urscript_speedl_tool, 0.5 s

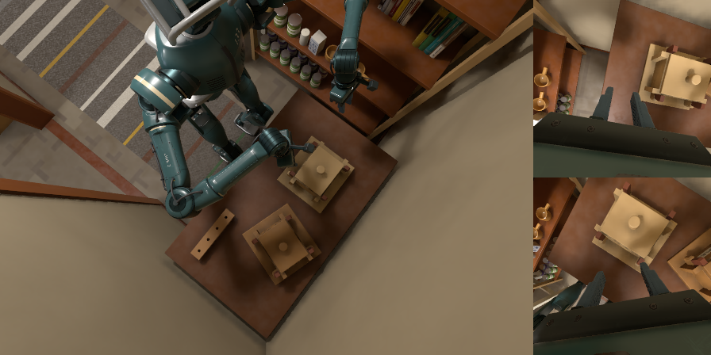R 91 926 200, 34 94 4, 11 0 -99, 62. L 279 935 378, 25 94 -24, -62 -4 -78, 32. Base. Camera 1152, 0 99 13, 100 0 0

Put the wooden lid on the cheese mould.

speedl(in_tool([-0.007, -0.005, -0.009, 0.00, 0.00, 0.00]), a=5) # right
rq_move(112) # right
speedl(in_tool([0.000, 0.000, 0.000, 0.00, 0.00, 0.00]), a=5) # left
rq_move(181) # left
set_base([0.000, 0.000, 0.000])
